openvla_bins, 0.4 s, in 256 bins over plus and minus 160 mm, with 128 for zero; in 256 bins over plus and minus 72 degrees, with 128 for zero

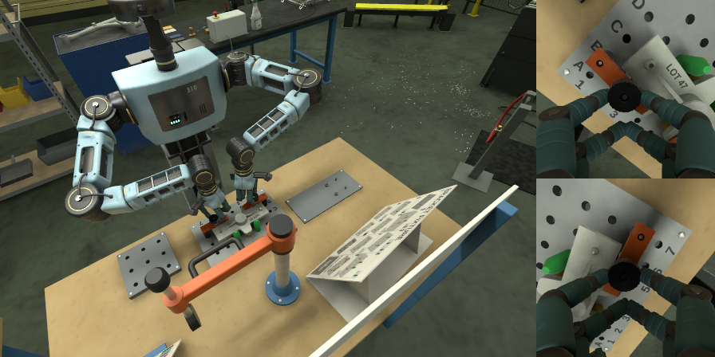R -176 122 925, 5 66 75, -87 -34 36, 26, tips 18 -22 130, 19 20 130, -19 5 124, -19 -5 124. L -71 65 970, 5 67 74, -16 74 -65, 26, tips 18 20 129, 19 -22 131, -19 -5 125, -19 5 125. Base. Camera 862, -5 -67 -74

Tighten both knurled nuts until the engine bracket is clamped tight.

132 131 126 129 151 154 25 128 128 128 128 128 128 128 128 128 128 128 128 130 124 131 130 151 154 25 128 128 128 128 128 128 128 128 128 128 128 128 128 128 128
